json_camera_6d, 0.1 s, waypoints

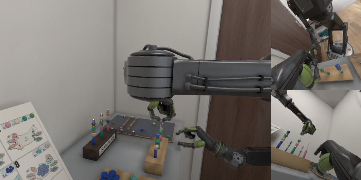R 189 205 707, -95 18 25, -18 -98 2, 15, tips 15 26 125, 15 68 125, 7 43 74, -10 40 66, -22 39 60. L 99 121 632, -3 98 20, -100 -2 -4, 2, tips 18 -34 106, 19 -57 108, 7 -45 64, -10 -41 57, -22 -41 52. Base. Camera 404, 3 -98 -21
{"right": {"position": [0.189, 0.205, 0.707], "rotation": [-0.249, 0.025, -0.968, -0.185, -0.983, 0.022], "gripper": 0.015, "thumb": [0.015, 0.026, 0.125], "index": [0.015, 0.068, 0.125], "middle": [0.007, 0.043, 0.074], "ring": [-0.010, 0.040, 0.066], "little": [-0.022, 0.039, 0.060]}, "left": {"position": [0.099, 0.121, 0.632], "rotation": [0.038, 0.202, -0.979, -0.999, -0.023, -0.043], "gripper": 0.002, "thumb": [0.018, -0.034, 0.106], "index": [0.019, -0.057, 0.108], "middle": [0.007, -0.045, 0.064], "ring": [-0.010, -0.041, 0.057], "little": [-0.022, -0.041, 0.052]}, "base": [0.000, 0.000, 0.000]}

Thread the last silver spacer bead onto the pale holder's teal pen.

{"right": {"position": [0.189, 0.205, 0.707], "rotation": [-0.249, 0.025, -0.968, -0.185, -0.983, 0.022], "gripper": 0.015, "thumb": [0.015, 0.026, 0.125], "index": [0.015, 0.068, 0.126], "middle": [0.007, 0.043, 0.074], "ring": [-0.010, 0.040, 0.066], "little": [-0.021, 0.039, 0.060]}, "left": {"position": [0.098, 0.132, 0.634], "rotation": [0.038, 0.205, -0.978, -0.999, -0.023, -0.043], "gripper": 0.000, "thumb": [0.017, -0.037, 0.104], "index": [0.020, -0.053, 0.106], "middle": [0.007, -0.044, 0.064], "ring": [-0.010, -0.041, 0.058], "little": [-0.021, -0.040, 0.052]}, "base": [0.000, 0.000, 0.000]}
